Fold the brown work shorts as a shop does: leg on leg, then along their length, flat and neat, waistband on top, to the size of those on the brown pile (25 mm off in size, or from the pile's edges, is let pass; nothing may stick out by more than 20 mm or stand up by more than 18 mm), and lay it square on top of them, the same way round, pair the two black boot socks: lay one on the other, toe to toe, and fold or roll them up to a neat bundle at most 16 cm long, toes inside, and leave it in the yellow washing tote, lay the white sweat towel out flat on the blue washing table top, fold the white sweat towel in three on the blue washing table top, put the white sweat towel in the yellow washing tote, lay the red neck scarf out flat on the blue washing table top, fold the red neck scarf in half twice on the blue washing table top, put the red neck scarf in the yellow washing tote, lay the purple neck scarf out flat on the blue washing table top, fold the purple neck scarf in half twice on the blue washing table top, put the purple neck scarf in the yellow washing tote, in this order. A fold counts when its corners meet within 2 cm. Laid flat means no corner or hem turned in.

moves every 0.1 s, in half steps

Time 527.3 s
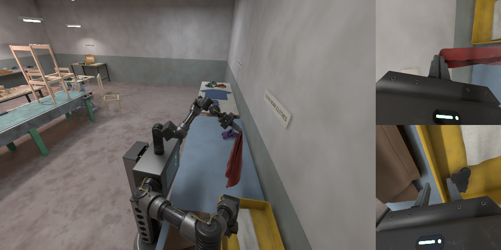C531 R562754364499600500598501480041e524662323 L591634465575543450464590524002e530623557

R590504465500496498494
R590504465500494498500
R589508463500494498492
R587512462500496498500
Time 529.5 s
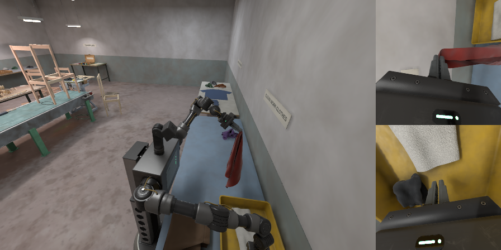C531 R602775346500600500599500486005e541687355 L591634465575543449464590524002e530624557

R505504517
R512512535
R516524548
R514538550
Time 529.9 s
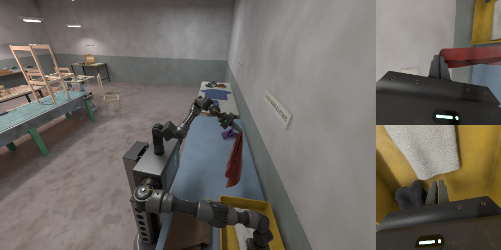C531 R604778353500600500599500486005e542691362 L591634465575543450464590524002e530623557

R509546541
R504540524
R502528512
hold
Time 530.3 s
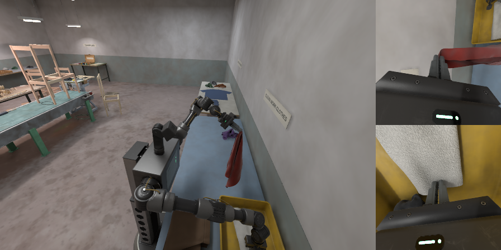C531 R605786359500600500599500486005e542699369 L591634465575543449464590524002e530624557

R500504502
hold
hold
hold
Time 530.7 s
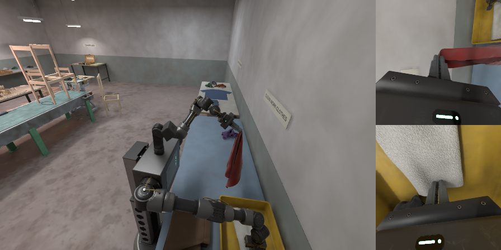C531 R605786359500600500599500486005e542700369 L591634465575543449464590524002e530624557

hold
R500502498
R500504500
R500504500
hold
